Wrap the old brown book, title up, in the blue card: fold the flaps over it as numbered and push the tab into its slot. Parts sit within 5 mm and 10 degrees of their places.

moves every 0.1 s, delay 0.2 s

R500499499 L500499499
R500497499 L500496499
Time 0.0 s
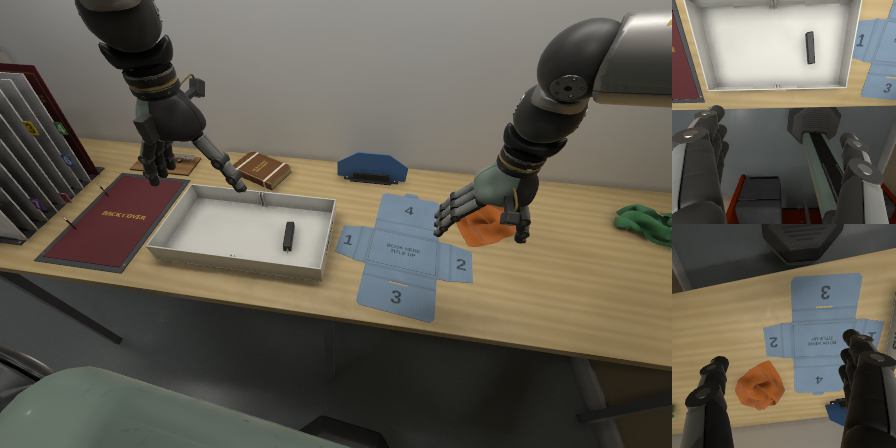C549 R570602340500600501403500525126t500425645i523574647m500574647r477574647e610509280 L442578348500600500597500476126t500576645i523426647m500426647r477426647e395491290

R500490498e499492501 L501490498e502491502
R500481498e499483501 L501481498e502482502
R501476499e499478501 L500475498e502477501
R501475498e499478501 L500474498e503477501
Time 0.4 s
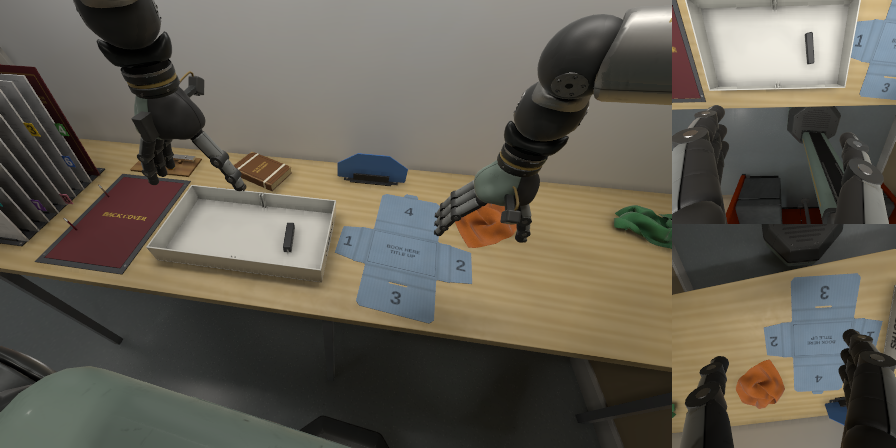C549 R570601340500600500403500525126t500425645i523574647m500574647r477574647e610509279 L442577348500600500597500476126t500576645i523426647m500426647r477426647e396492289

R500477499e499480501 L501477499e503479502
R500480499e499481502 L501481499e502480503
R500488499e500485503 L500488499e500484505
hold
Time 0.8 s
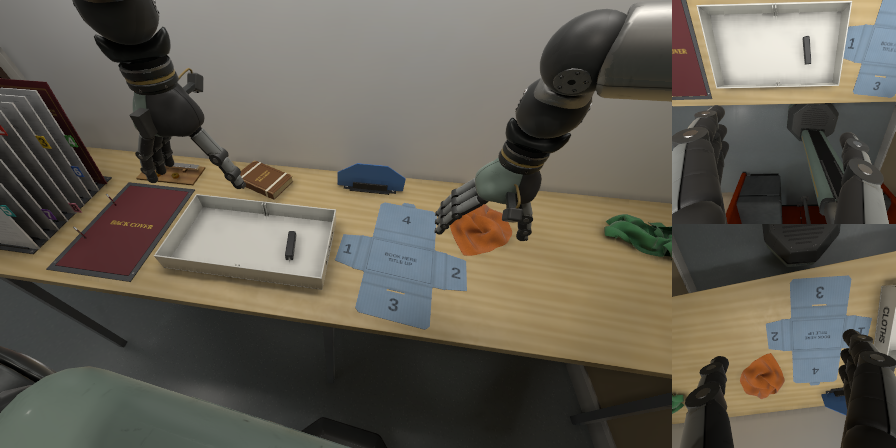C549 R570600340500600501403500525126t500425645i523574647m500574647r477574647e610509279 L442576348500600500597500476126t500576645i523426647m500426647r477426647e396491289

hold
hold
hold
R501498498
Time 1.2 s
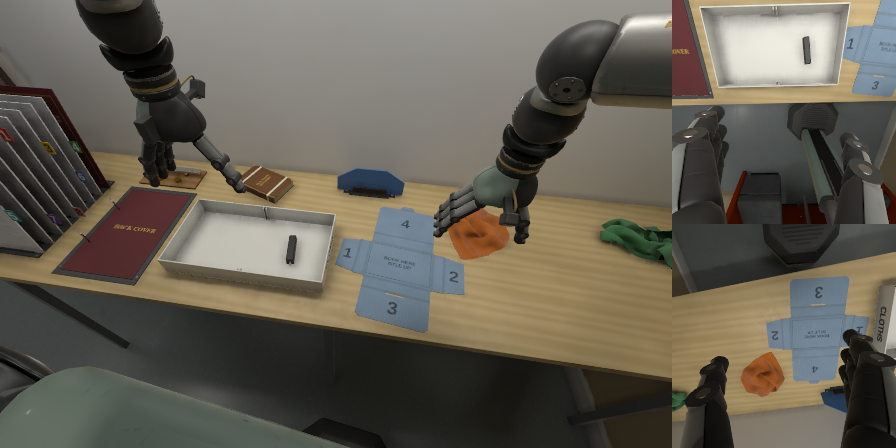C549 R570602340500600500403500525126t500425645i523574647m500574647r477574647e610509280 L442578348500600500597500476126t500576645i523426647m500426647r477426647e395491290

B501502498
B503510491
B507523479
B512536468
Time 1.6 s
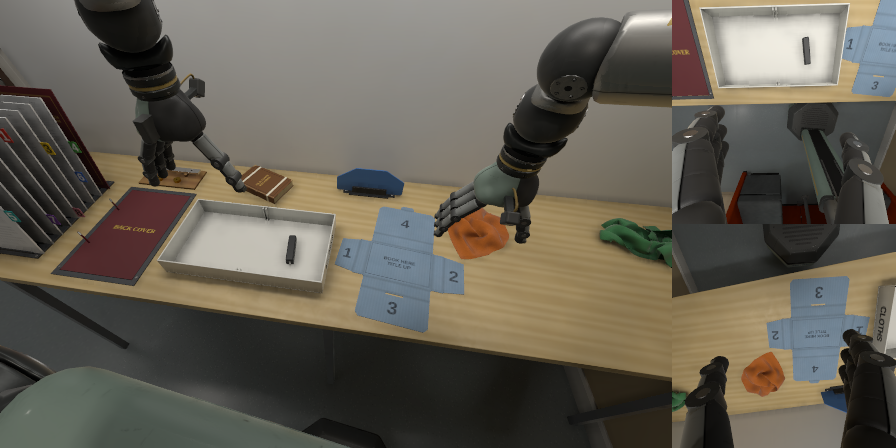C549 R570602340500600501403499525126t500425645i523574647m500574647r477574647e610508280 L442578348500600500597500476126t500576645i523426647m500426647r477426647e395491289

B517546459
B520554452
B520555450
B519554450
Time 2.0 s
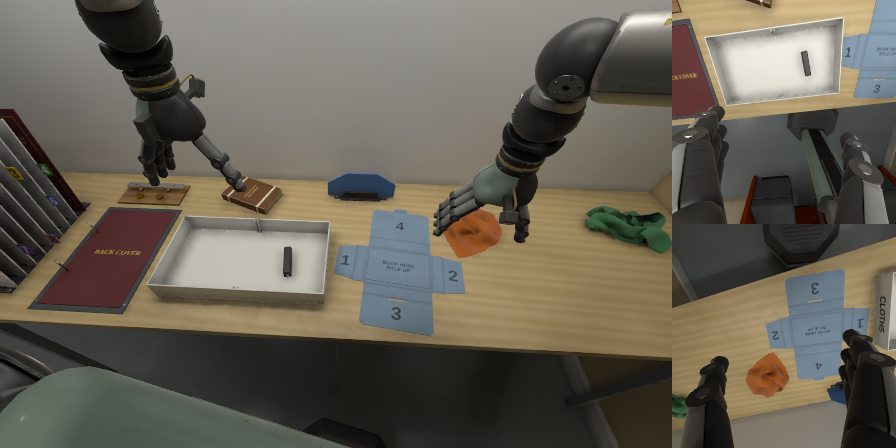C548 R570602341500600501403499525126t500425645i523574647m500574647r477574647e610509281 L442578349500600500597500476126t500576645i523426647m500426647r477426647e396491287

B518551453
B516544459
B513535468
B508523479
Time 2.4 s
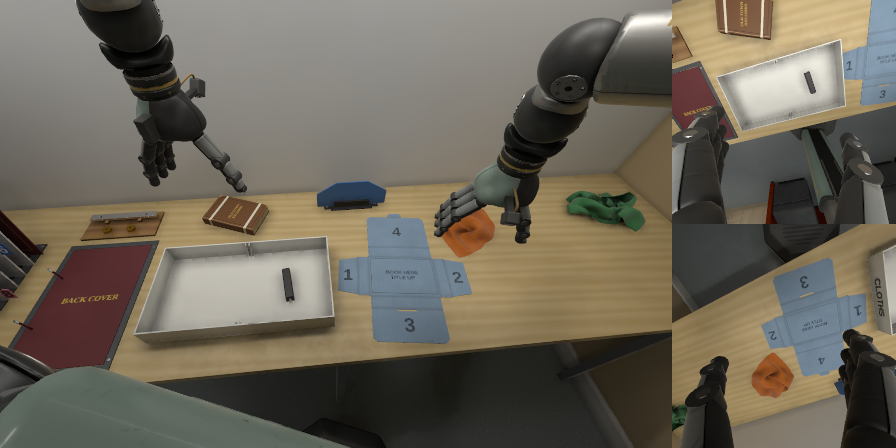C549 R571602340500600500403500525126t500425645i523574647m500574647r477574647e612508280 L443578348500600500597500476126t500576645i523426647m500426647r477426647e397491286

B503510491
hold
hold
hold
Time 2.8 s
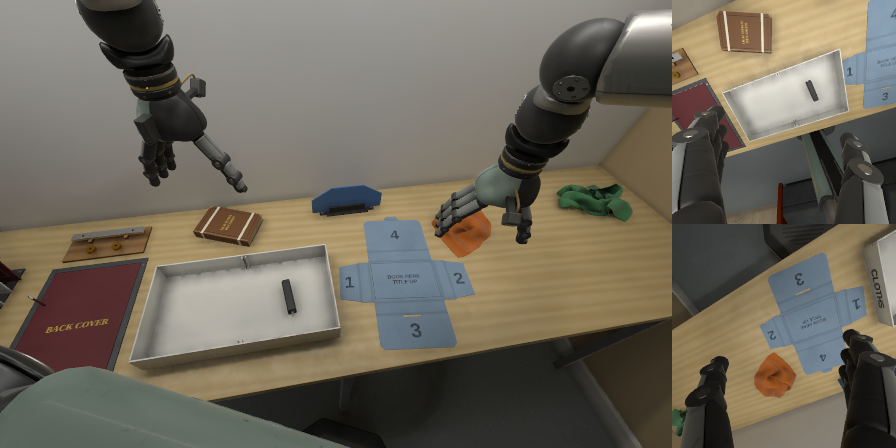C549 R571602339500600500403500525126t500425645i523574647m500574647r477574647e612508278 L443578347500600500597500476126t500576645i523426647m500426647r477426647e397491288

hold
hold
hold
hold
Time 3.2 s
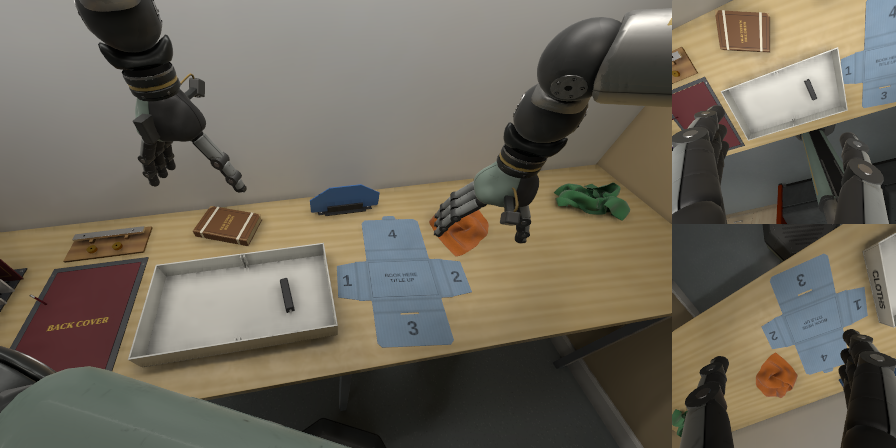C549 R570602340500600500403500525126t500425645i523574647m500574647r477574647e610509280 L442578348500600500597500476126t500576645i523426647m500426647r477426647e395491290

hold
hold
hold
L499499500
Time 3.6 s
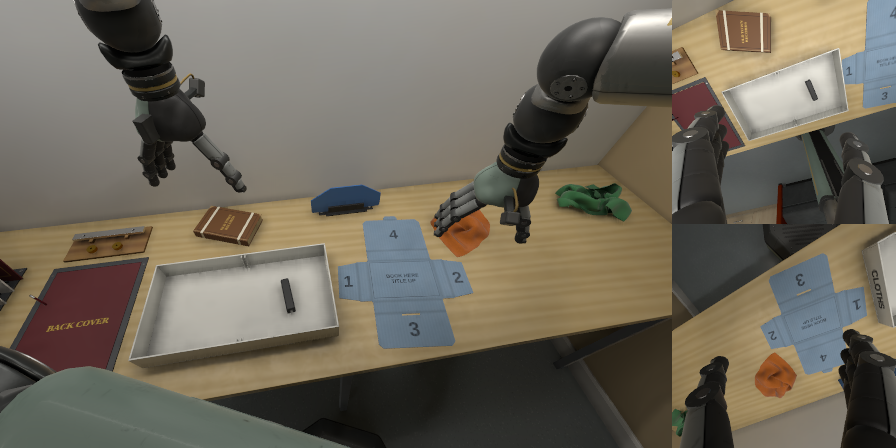C549 R570602340500600500403500525126t500425645i523574647m500574647r477574647e610508280 L442578348500600500597500476126t500576645i523426647m500426647r477426647e395491290

L495498501501498499500
L490497502503496498500
L485496503504493498500
L480496504505491497500
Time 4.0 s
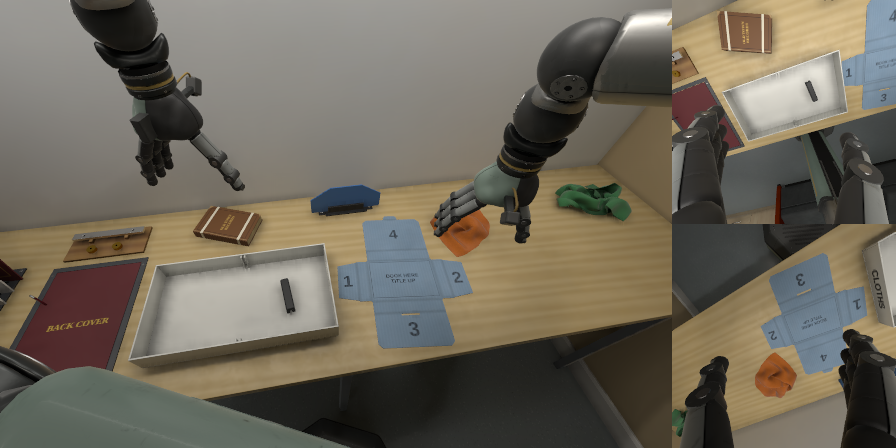C549 R570602340500600500403500525126t500425645i523574647m500574647r477574647e610508279 L440577349501600502598499479126t500576645i523426647m500426647r477426647e393492288

L476496506505490495500e481510486
L473497507506488494500e479513483
L471499506506487494500e476518482
L471502505506486493500e474524483
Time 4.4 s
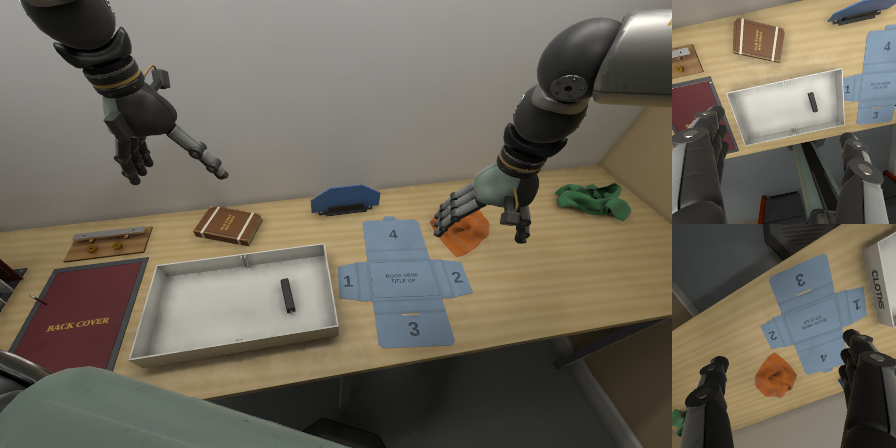C549 R570602340500600500403500525126t500425645i523574647m500574647r477574647e610509280 L431576352507599509599494491126t500576645i523426647m500426647r477426647e387496284

L473506506506486492500e474529484
L476510505506486491500e475534486
L481514505505487491500
L487517506504488490500
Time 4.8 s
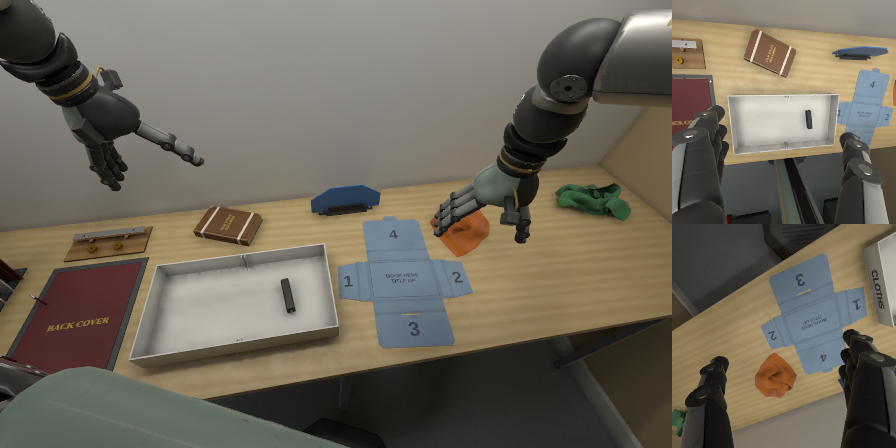C549 R570602340500600500403500525126t500425645i523574647m500574647r477574647e610508280 L419578355516597520598482511126t500576645i523426647m500426647r477426647e375507275

L494519507503490490500
L502521509502491490500e488542504
L510521510502493491500e492540508
L516521511502494492500e496541513
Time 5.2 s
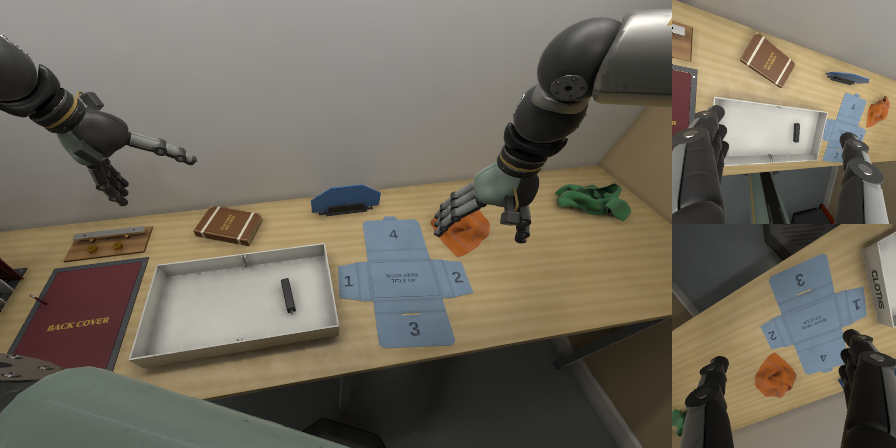C549 R570602340500600500403500525126t500425645i523574647m500574647r477574647e610509280 L415586359527592528590466526126t500576645i523426647m500426647r477426647e365525271

L523519512502496492500e500541518
L527516511501498493500
L530513511501499494500e506535522
L531509511501500496500e508530523
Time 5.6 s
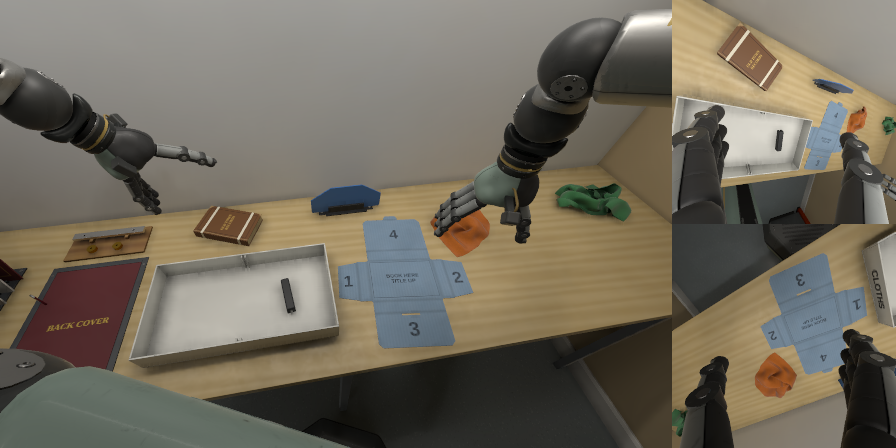C549 R570602340500600500403500525126t500425645i523574647m500574647r477574647e610509280 L425596365537587533582453532126t500576645i523426647m500426647r477426647e364546278

L530506509501501497500e510524523
L529503508502502497500e510518522
L526503506e510515519
L522500505501501499500e509511516
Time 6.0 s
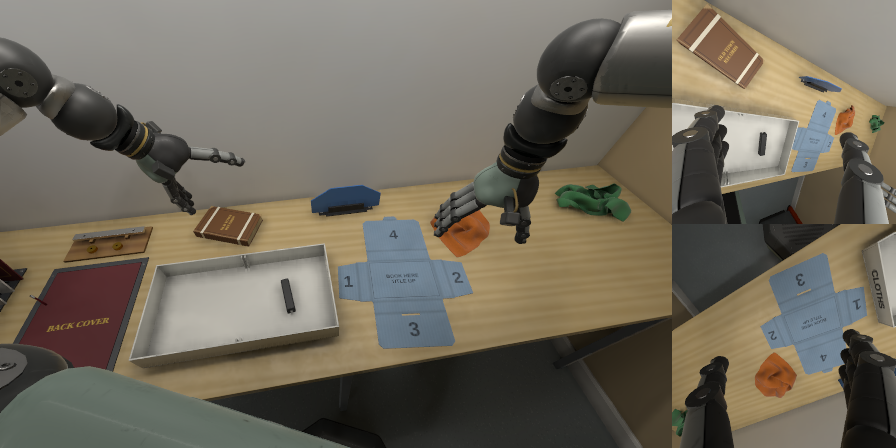C549 R570602340500600500403500525126t500425645i523574647m500574647r477574647e610509279 L437600370542584533580448530126t500576645i523426647m500426647r477426647e367556287

L516500503501501499500
L510499501
L505499500
hold
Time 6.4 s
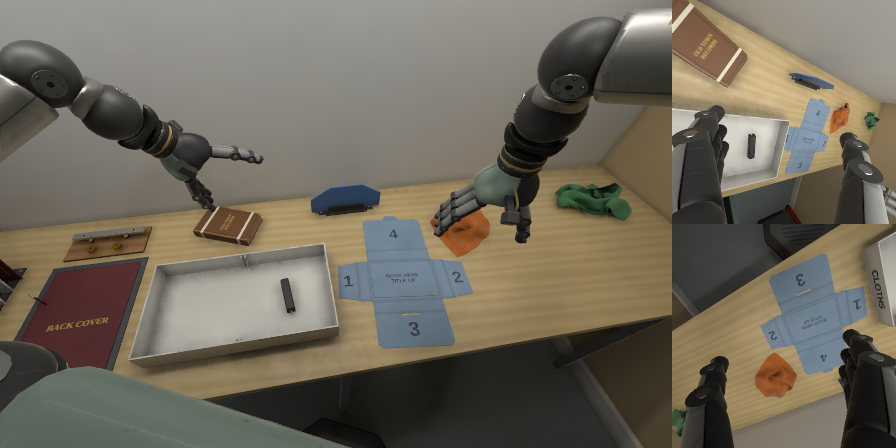C549 R570602340500600500403500525126t500425645i523574647m500574647r477574647e610508279 L445600372544583534579446529126t500576645i523426647m500426647r477426647e370559293

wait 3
L501498498
L501498497
L501498497
hold
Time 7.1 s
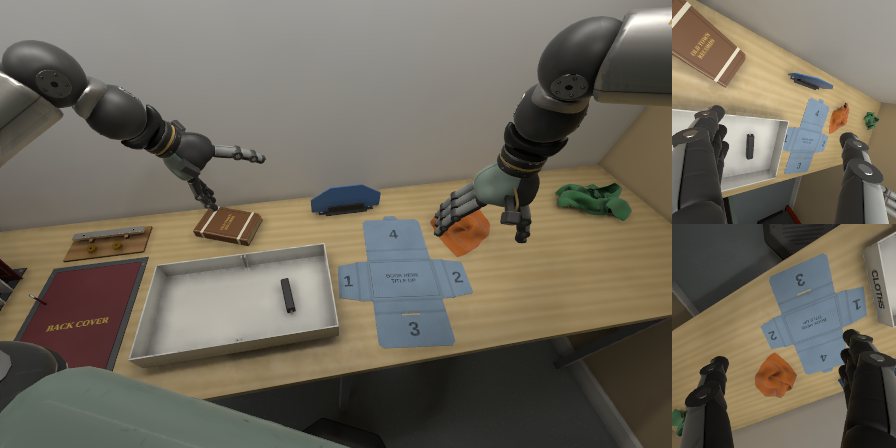C549 R570602340500600500403500525126t500425645i523574647m500574647r477574647e610508279 L445600373544583534579446529126t500576645i523426647m500426647r477426647e370559293

hold
L491512509495492502500e505502508
L481525519491484504500e511500519
L479530523489482505500e514501522
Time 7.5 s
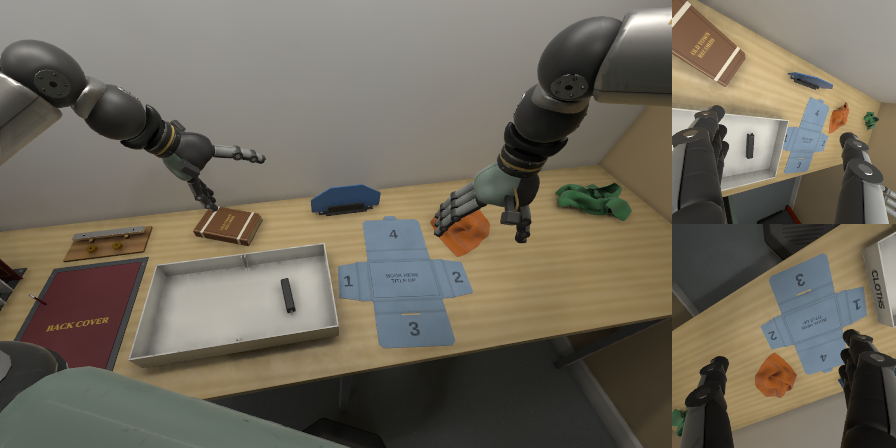C549 R570602340500600500403500525126t500425645i523574647m500574647r477574647e610508279 L445600372544583534579446529126t500576645i523426647m500426647r477426647e370559293

L479532523489481506500e516500524
L480533522489481506500e518497526
L480533521489480506500e520494527
L481532520489481506500e523494528
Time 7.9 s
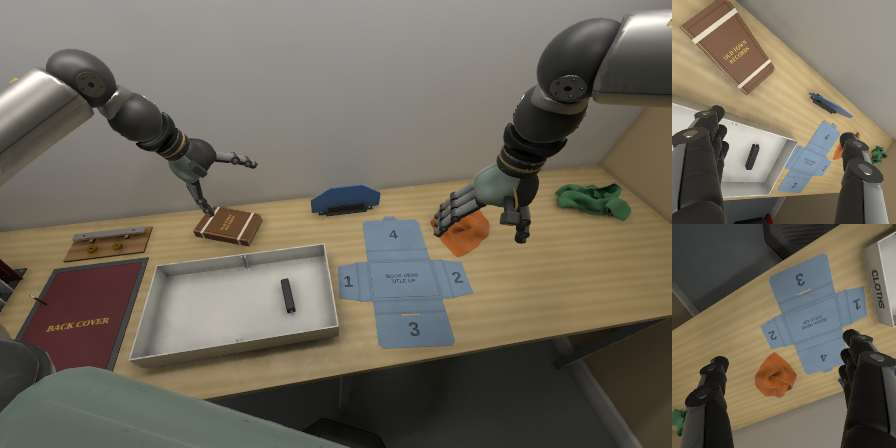C549 R570602340500600500403500525126t500425645i523574647m500574647r477574647e610509279 L436613382530591529571458556126t500576645i523426647m500426647r477426647e375559301

L481535519489481506500e527495531
L482537518489481506500e531495532
L484538518489480506500e537494533
L486540516489481506500e545498535
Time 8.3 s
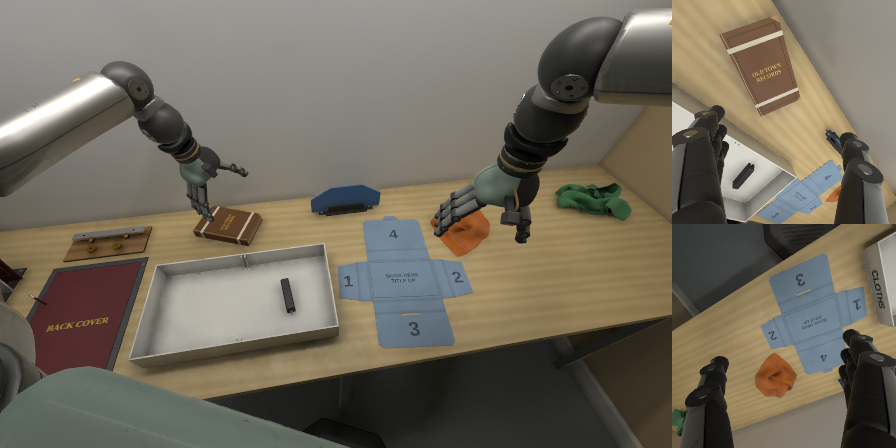C549 R570602340500600500403500525126t500425645i523574647m500574647r477574647e610508279 L426629391515597519554476581126t500576645i523426647m500426647r477426647e384557312

L488541513489482506500e554504535
L491543509492486505500e552510529
L493540506496492504500
L496524501499496502500
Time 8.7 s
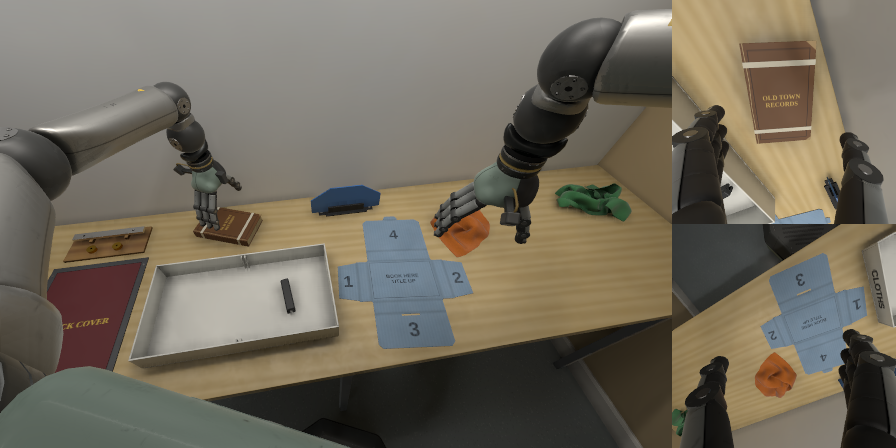C549 R570602340500600500403500525126t500425645i523574647m500574647r477574647e610508279 L419647398504600504530495595126t500576645i523426647m500426647r477426647e403556326

L499508498
hold
hold
hold
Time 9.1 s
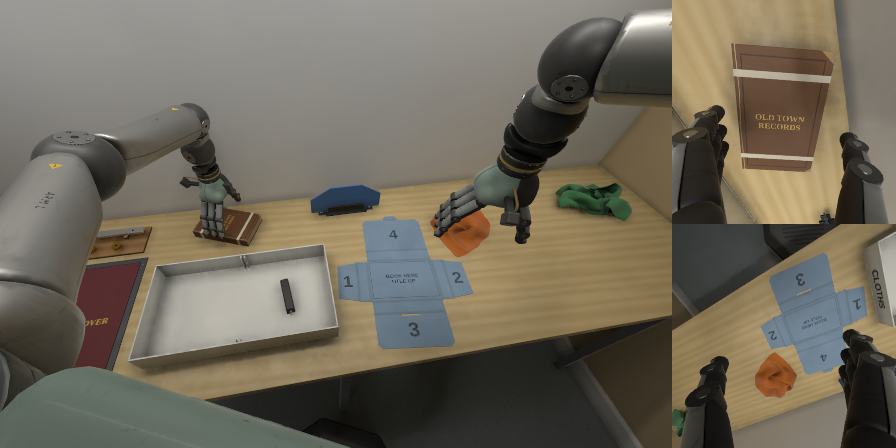C549 R570602339500600500403500525126t500425645i523574647m500574647r477574647e610508279 L417658400500600500522500598126t500576645i523426647m500426647r477426647e413561330

L501499498
L499501497t500497500i500503500m500503500r500503500
L497504495t500495502i500503501m500503501r500503501
L497507495500499500500t500499500i500501500m500501500r500501500
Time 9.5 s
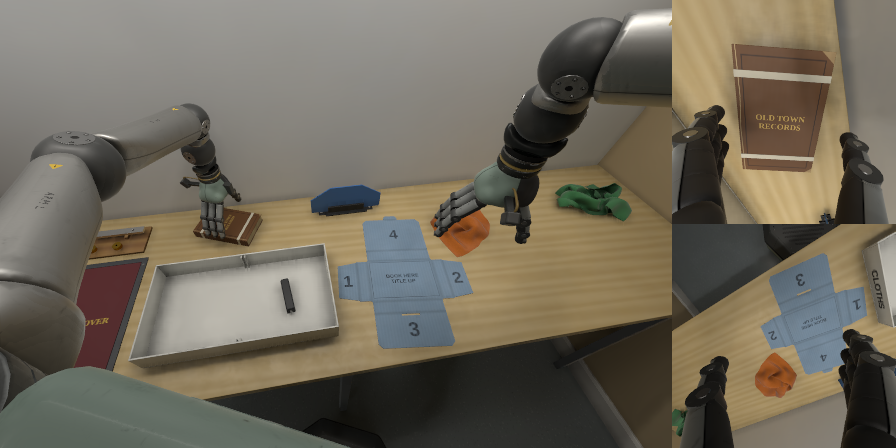C549 R570602340500600500403500525126t500425645i523574647m500574647r477574647e610508279 L417658401500600500522500598126t500576645i523426647m500426647r477426647e413561331

L498511496t500498500i500501500m500501500r500501500
L500514497t500492502i500504501m500504501r500504501
L501515498t500501500i500499500m500499500r500499500
L501511498t500495502i500503501m500503501r500503501
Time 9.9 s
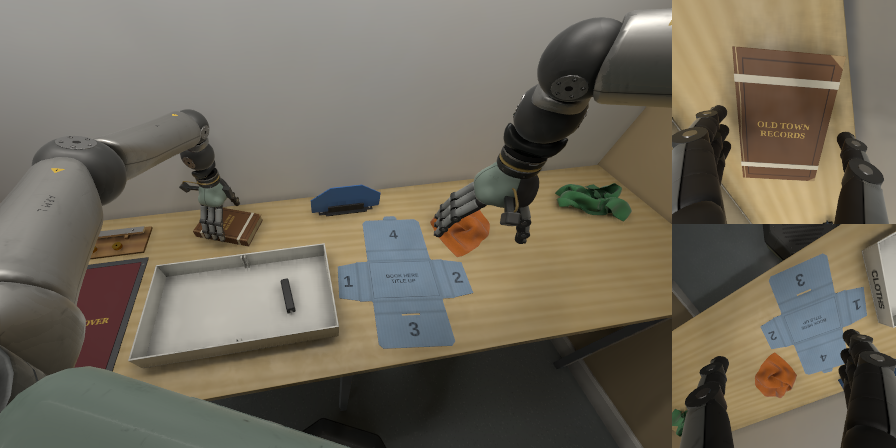C549 R570602339500600500403500525126t500425645i523574647m500574647r477574647e610508279 L416662400500600500521500598126t500573646i523428647m500428647r477428647e413563330

Lt500503498i500499499m500499499r500499499
L501499498
Lt500503498
hold
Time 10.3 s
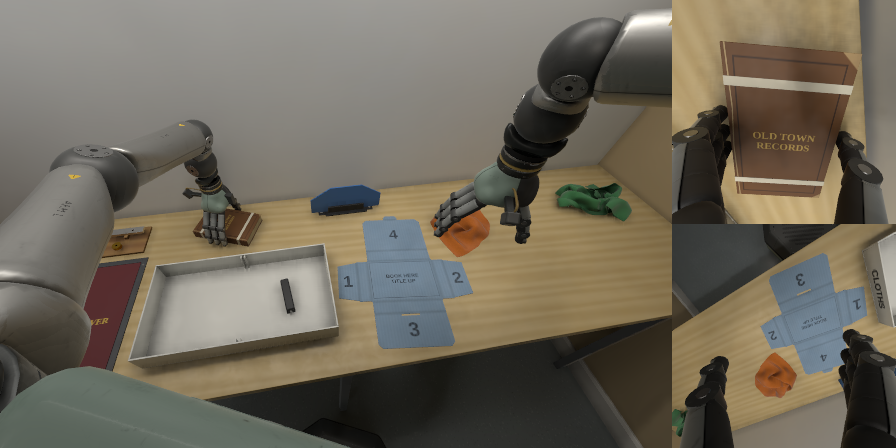C549 R570602339500600500403500525126t500425645i523574647m500574647r477574647e610508279 L416667399500600500521500598121t500569647i523431648m500431648r477431648e415566330

hold
R490507506500501500500 Lt500498500i500502500m500502500r500502500
R479514514 Lt500494500i500505500m500505500r500505500
R475516517500502500500 Lt500491500i500508500m500509500r500509500
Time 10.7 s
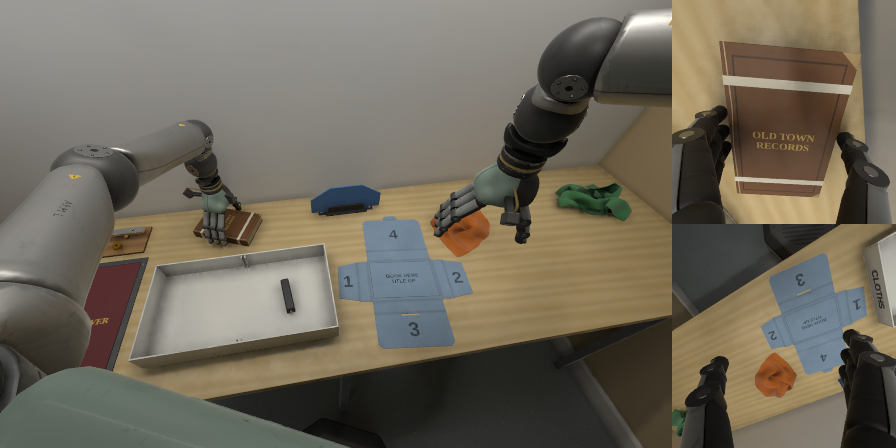C549 R570602340500600501403500526126t500425645i523574647m500574647r477574647e610508279 L416667400500600500521500598125t500572645i523429647m500429647r477429647e415566331

R474517517 Lt500489500i500510500m500510500r500510500
R476518515501502500500 Lt500491500i500511500m500511500r500511500
R477518514501502500500 Lt500498500i500499500m500500501r500500501
R478518514500502501500 Lt500496502i500501501m500502501r500502501
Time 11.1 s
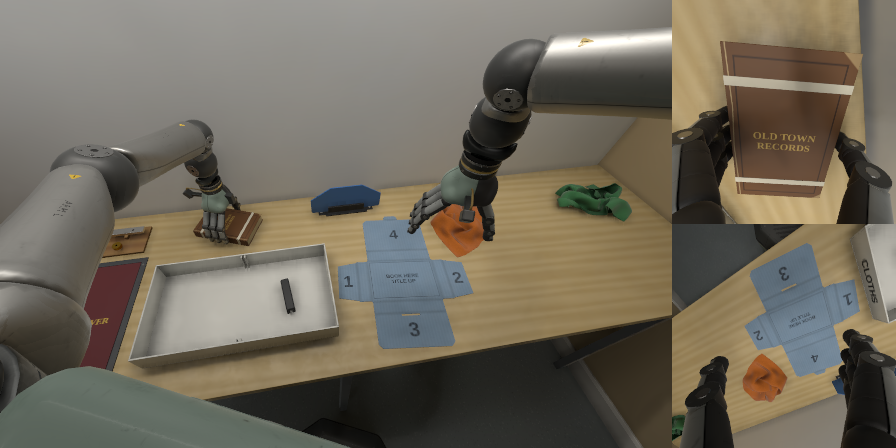C549 R559610348500600500404500528126t500425645i523574647m500574647r477574647e601513288 L416667399500600500521500598108t500564645i523438647m500438646r477438646e415566330

R478519514e475514517 Lt500487504i500504502m500504502r500504502
R479521514501502500500 L501493497t500482504i500510502m500509502r500509502
R480522513501502500500 L501486497m500509501r500509501
R481524511 L500470498t500482502i500512501m500512501r500512501
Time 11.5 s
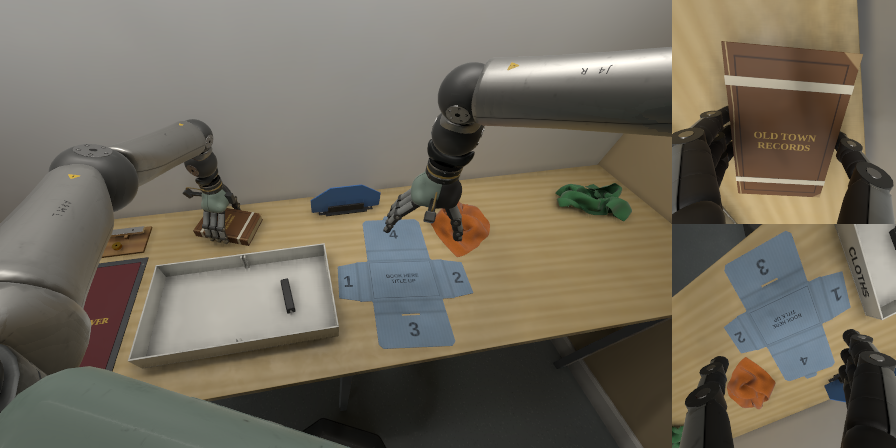C549 R547620356500600500405500531126t500425645i523574647m500574647r477574647e588521298 L416666399500600500521500598108t500563646i523438647m500438647r477438647e414565330

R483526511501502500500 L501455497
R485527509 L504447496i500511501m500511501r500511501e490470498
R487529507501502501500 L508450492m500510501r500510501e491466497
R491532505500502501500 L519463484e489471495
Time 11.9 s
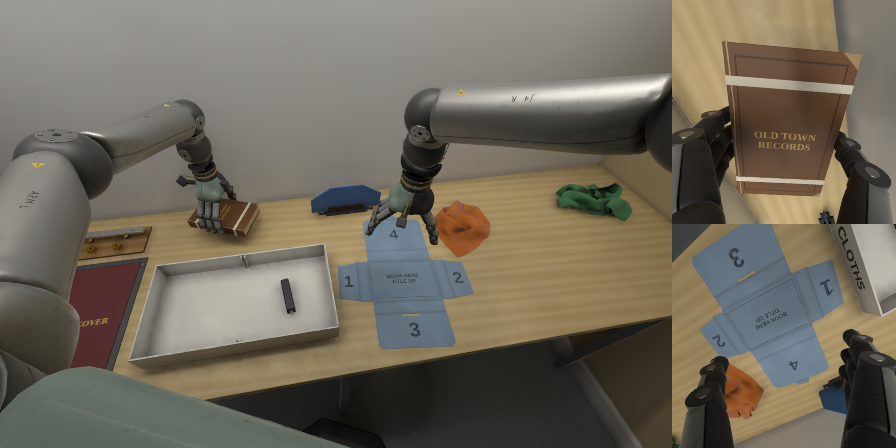C549 R540630360500600500406500534126t500425645i523574647m500574647r477574647e581527302 L416654399500600500521500598107t500564646i523439647m500439647r477439647e410559329

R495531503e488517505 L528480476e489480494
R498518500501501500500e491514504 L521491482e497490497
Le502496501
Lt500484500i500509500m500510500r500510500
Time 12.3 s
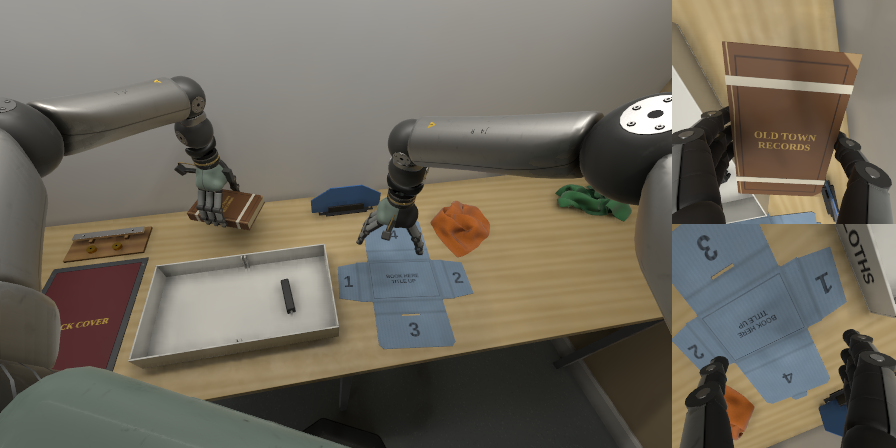C549 R536644363499600500407499535126t500425645i523574647m500574647r477574647e574537306 L425641393500600500521500598107t500564646i523439647m500439647r477439647e403547326

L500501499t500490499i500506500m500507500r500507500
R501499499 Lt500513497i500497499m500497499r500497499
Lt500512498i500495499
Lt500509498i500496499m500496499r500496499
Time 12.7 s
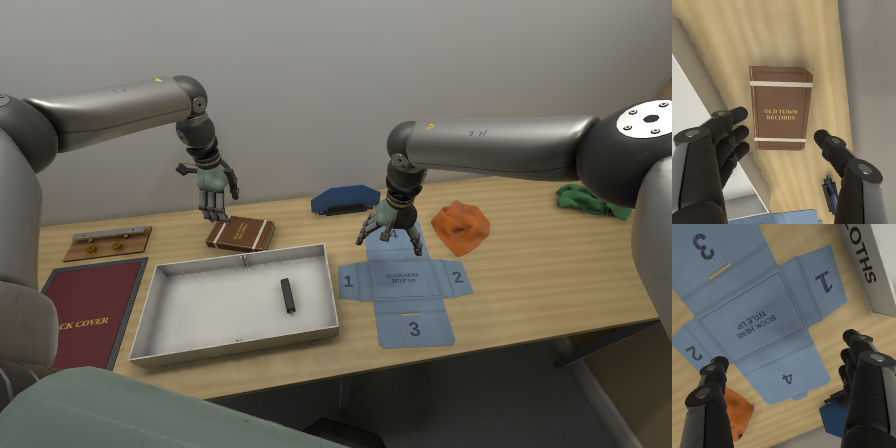C549 R536643363499600500407499536126t500425645i523574647m500574647r477574647e575538306 L425641392500600500521500598075t500544647i523451648m500452648r477452648e402545325

Lm500498499r500498499
L502503497t500503499i500496500m500496500r500496500
L504510496500499500500t500507500i500493500m500493500r500493500
L505514496500498500500t500511500i500490500m500490500r500490500
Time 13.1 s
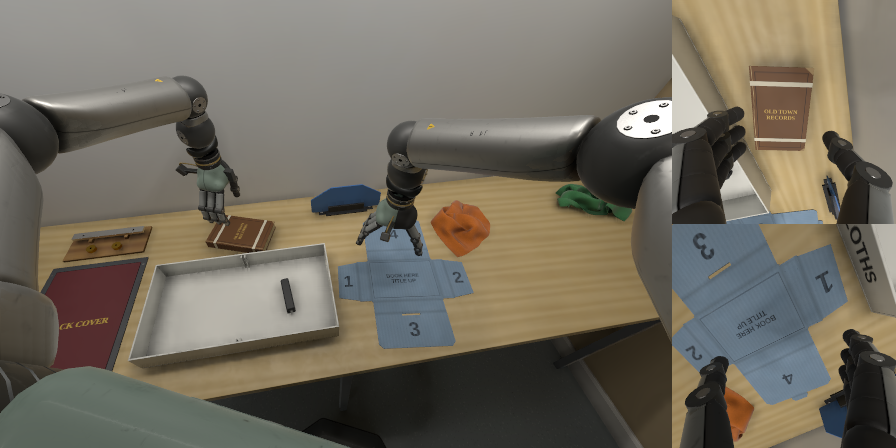C549 R536643363499600500407499536126t500425645i523574647m500574647r477574647e575538306 L425641392500600500521500598091t500555645i523447647m500446647r477446647e402546326

L505515496t500512500i500489500m500489500r500489500
L505515496500499500500t500513500i500488500m500488500r500488500
L505514496i500488500m500488500r500488500
L504514497500498500500t500505501i500493500m500493500r500493500
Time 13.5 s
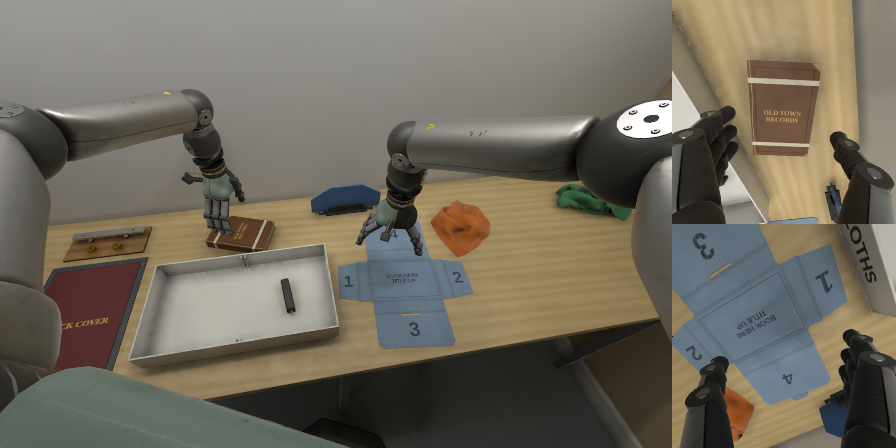C549 R536643363499600500407499536126t500425645i523574647m500574647r477574647e575538306 L427648391500600500519500598112t500566645i523436647m500436647r477436647e403548326

L503515497t500503500m500497500r500497500
L502515498501499500500t500503500
L501515498t500503499
L501510498
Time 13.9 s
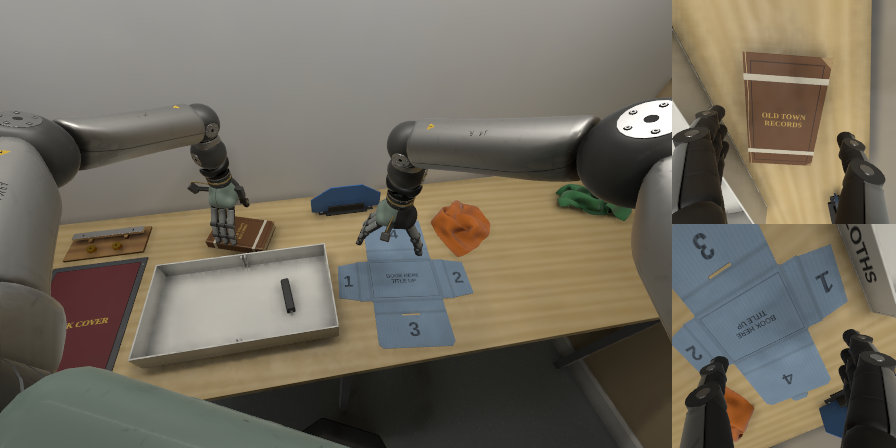C549 R536643363499600500407499536126t500425645i523574647m500574647r477574647e575538306 L428656390500600500517500599126t500574646i523426647m500426647r477426647e404553327

hold
hold
hold
hold
L500507499t500498500i500502500m500502500r500502500
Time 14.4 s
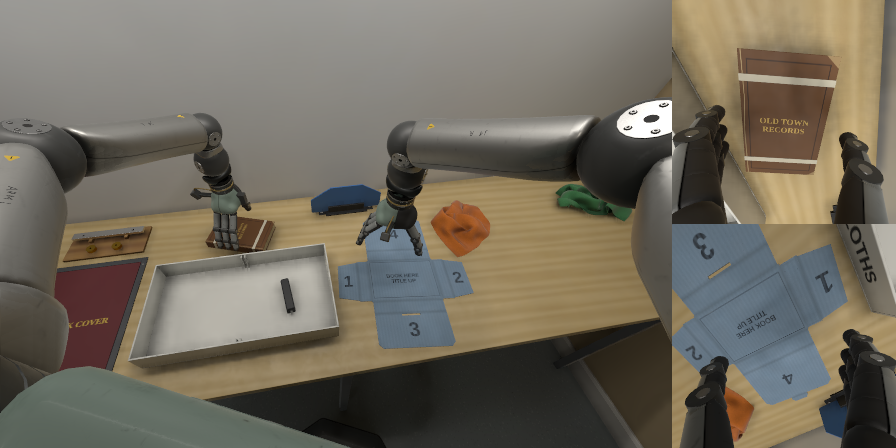C549 R536643363499600500407499536126t500425645i523574647m500574647r477574647e575538306 L428658390500600500517500599126t500575645i523426647m500426647r477426647e405554327

L500516499500499500500t500497501i500501500m500501500r500501500
L501519498t500491503i500504501m500504501r500504501
L501516498t500499500i500501500m500502500r500502500
L500510498t500496502i500502501m500502501r500502501
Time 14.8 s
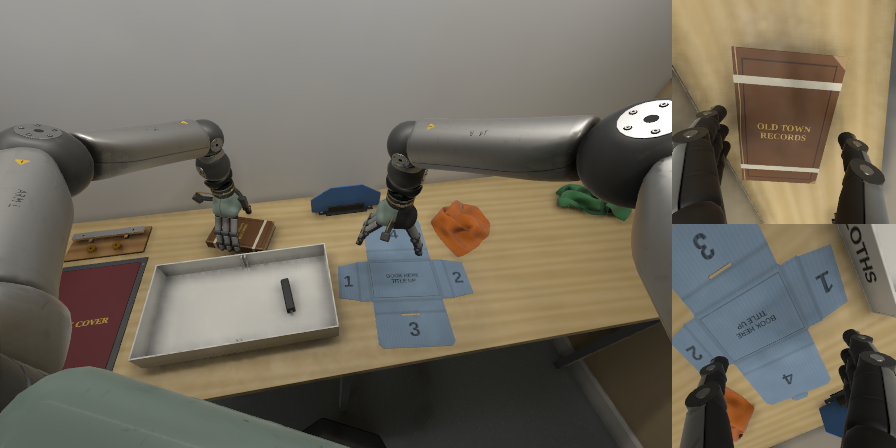C549 R536643363499600500407499536126t500425645i523574647m500574647r477574647e575538306 L428663390500600500516500599126t500573645i523428647m500428647r477428647e406557327

Lt500503498i500499499m500499499r500499499
Lt500499500i500501500m500501500r500501500
L501498499t500493502i500503501m500504501r500504501
Lt500501499i500500499m500500499r500500499
Lt500499498i500503499m500502499r500502499
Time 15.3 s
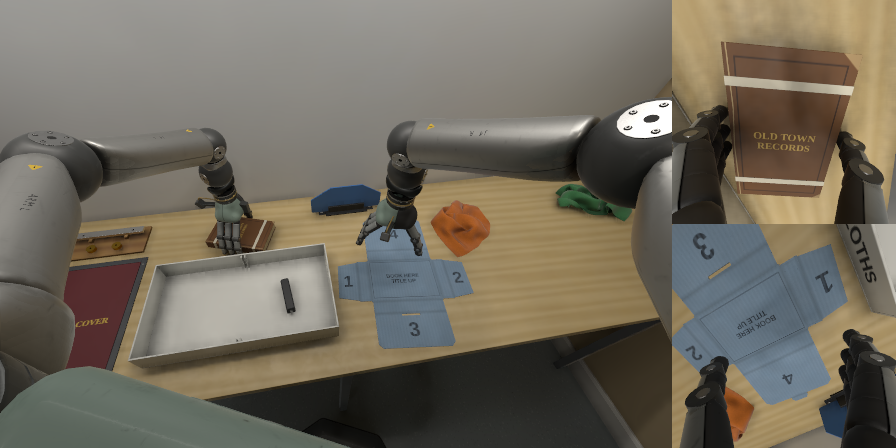C549 R536643363499600500407499536126t500425645i523574647m500574647r477574647e575538306 L428667390500600500516500599123t500571646i523430647m500430647r477430647e407559328

Lt500497498i500505499m500505499r500505499
Lt500493499i500508500m500508500r500509500
Lt500490500i500510500m500510500r500510500
Lt500491500i500510500m500506500r500501500
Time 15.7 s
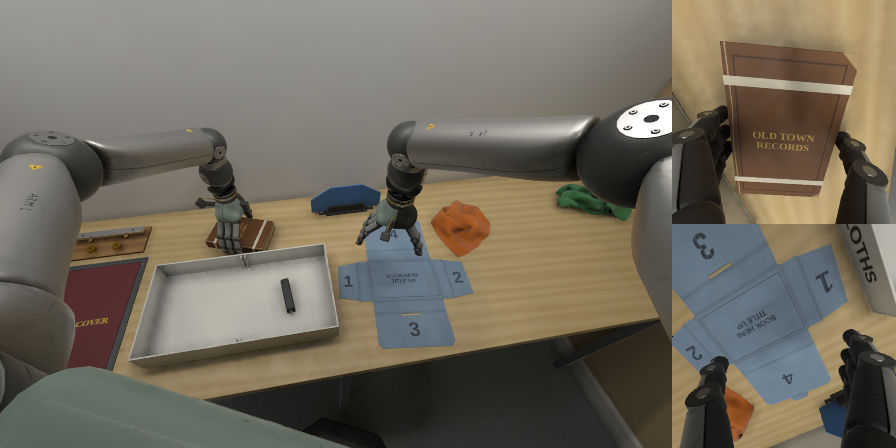C549 R536643363499600500407499536126t500425645i523574647m500574647r477574647e575538306 L428667390500600500516500599117t500568645i523433647m500433647r477433647e407559328

Lt500499501i500500501m500501500r500501500
Lt500489503i500503501m500504501r500505501
Lt500480504i500508502m500509502r500511502
Lt500479503i500510502m500511502r500511502
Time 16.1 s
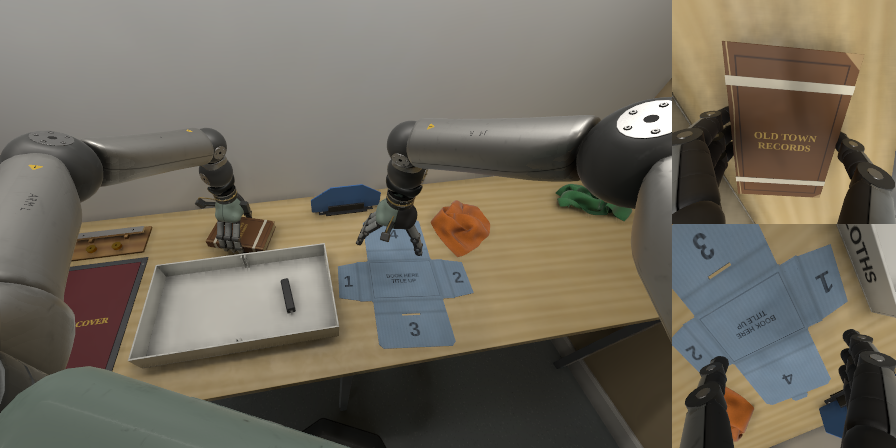C549 R536643363499600500407499536126t500425645i523574647m500574647r477574647e575538306 L428667390500600500516500599109t500565645i523438647m500438646r477438646e407559328

Lt500477501i500513501m500514501r500514501
Lt500478501
R500499499
Lm500513502r500513502
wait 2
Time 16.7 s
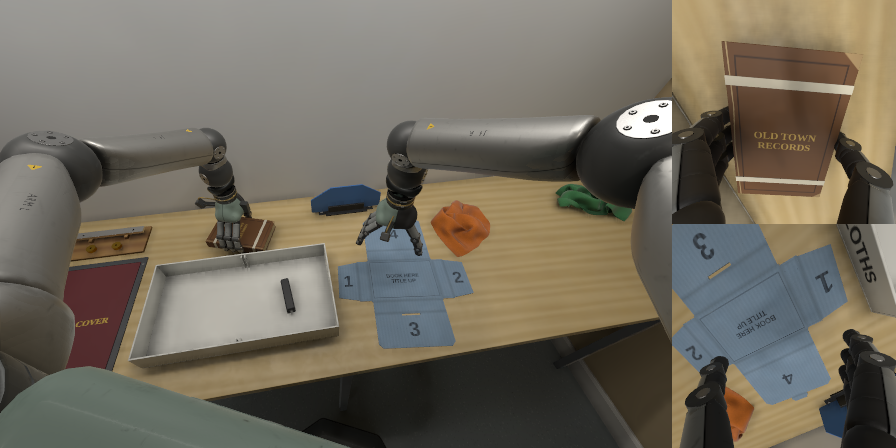C549 R536643363499600500407499536126t500425645i523574647m500574647r477574647e574538306 L428667390500600500516500599106t500563645i523439647m500439646r477439646e407559328

hold
L501494498
L500487498
L500472499
L501459499
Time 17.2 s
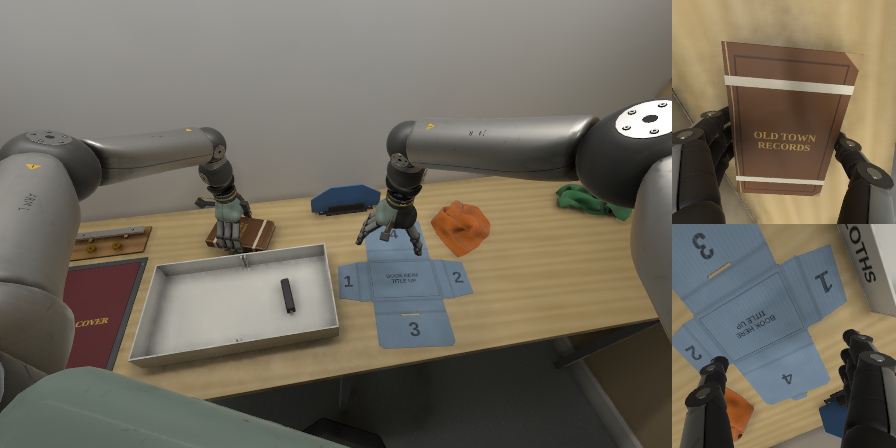C549 R536643363499600500407499536126t500425645i523574647m500574647r477574647e574538306 L428666390500600500516500599106t500563645i523439647m500439647r477439647e407559327

L502452498
L504454495
Re496504501 L514464489e499482499
L521474484e500483499
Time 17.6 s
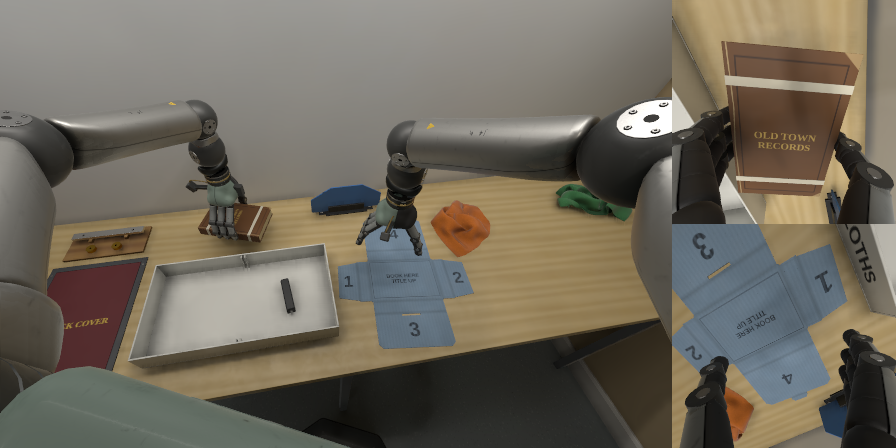C549 R536643363499600500407499536126t500425645i523574647m500574647r477574647e575538306 L429649390500600501516499599106t500563645i523439647m500439647r477439647e403551326

L516485488e503490501
R501499499 L505495495
hold
hold
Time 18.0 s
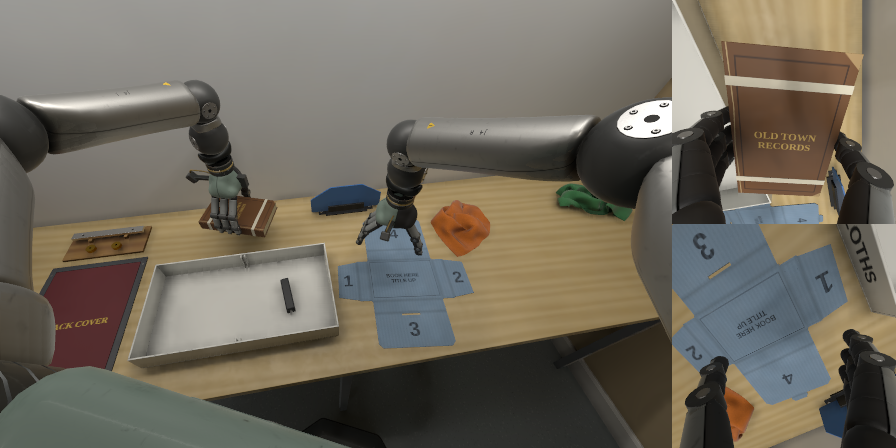C549 R536643364499600500407499536126t500425645i523574647m500574647r477574647e574538306 L434640386500600500516500599106t500563645i523439647m500439647r477439647e400544325

hold
hold
R502498497 L502496498
R502498496
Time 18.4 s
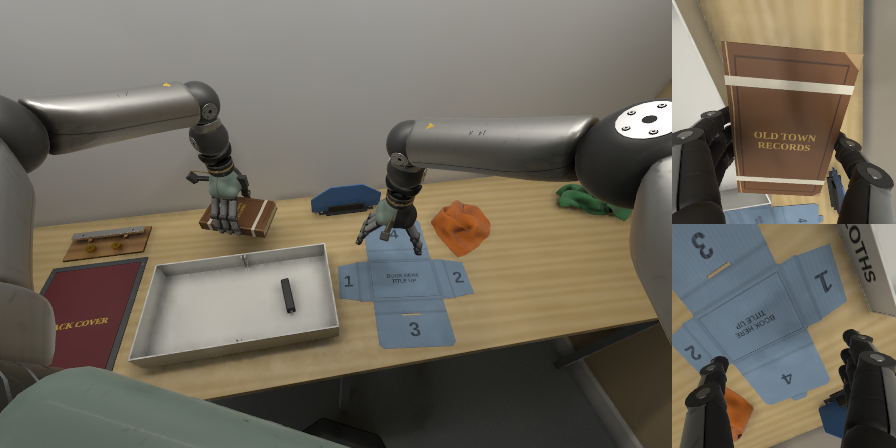C549 R536643364499600500407499536126t500425645i523574647m500574647r477574647e575538306 L435641386500600500516500599106t500563645i523439647m500439647r477439647e401544324

R501498497 L502497498
L501498498
hold
hold
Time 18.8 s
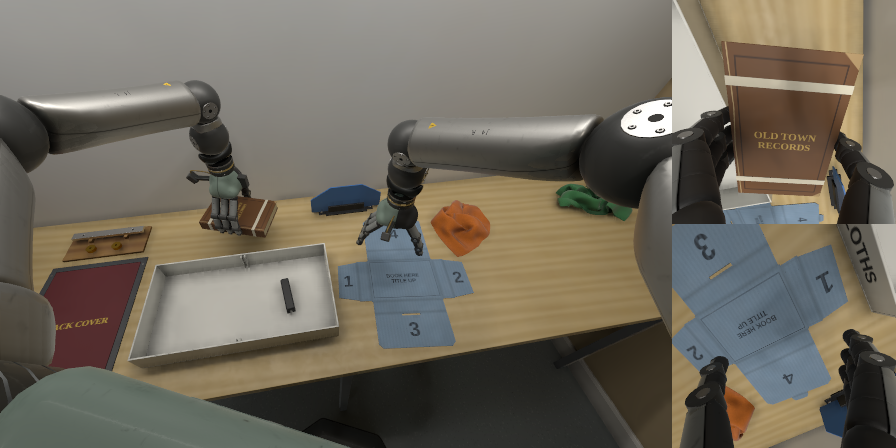C549 R536643363499600500407499536126t500425645i523574647m500574647r477574647e575538306 L435640385500600500516500599106t500563645i523439647m500439647r477439647e401544324

B500499501
B500492506
B500481515
B499468525
B499458533
